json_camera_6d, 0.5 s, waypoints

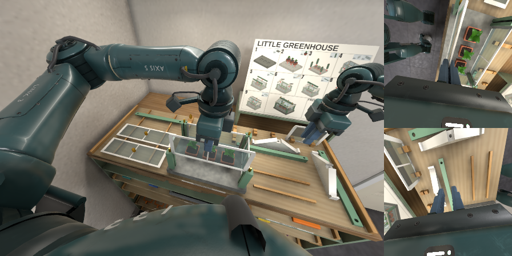R 393 34 459, 0 72 70, -28 67 -69, 18. L 45 48 363, 0 72 70, 28 -67 69, 2. Base. Camera 490, 0 -72 -70
{"right": {"position": [0.393, 0.034, 0.459], "rotation": [0.961, 0.196, -0.196, -0.277, 0.669, -0.690], "gripper": 0.018}, "left": {"position": [0.045, 0.048, 0.363], "rotation": [-0.960, -0.195, 0.199, 0.279, -0.667, 0.691], "gripper": 0.002}, "base": [0.000, 0.000, 0.000]}

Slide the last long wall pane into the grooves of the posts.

{"right": {"position": [0.393, 0.034, 0.459], "rotation": [0.956, 0.203, -0.210, -0.292, 0.667, -0.685], "gripper": 0.018}, "left": {"position": [0.045, 0.071, 0.385], "rotation": [-0.960, -0.195, 0.199, 0.279, -0.668, 0.690], "gripper": 0.000}, "base": [0.000, 0.000, 0.000]}
